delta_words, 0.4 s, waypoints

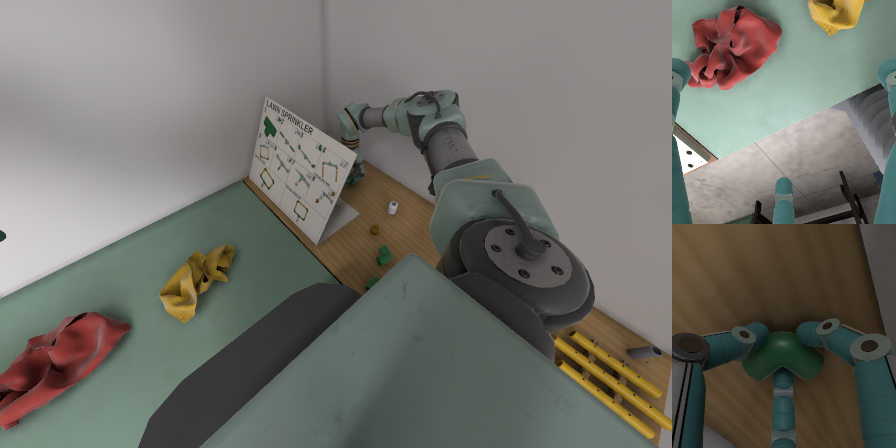R 46 581 652, 0 100 0, -96 0 27, 27, tips 0 -22 145, 18 9 146, -19 11 146. L -494 231 103, 0 100 0, 75 0 66, 142, tips 0 82 147, 71 -41 147, -71 -41 147. Base. Head -41 53. Camera 599, 0 80 60, 100 0 0

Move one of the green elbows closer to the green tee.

R right 3 up 36 near 3 close 15t500513494i480491489m521489488 L right 0 tipaway 0 B500500500
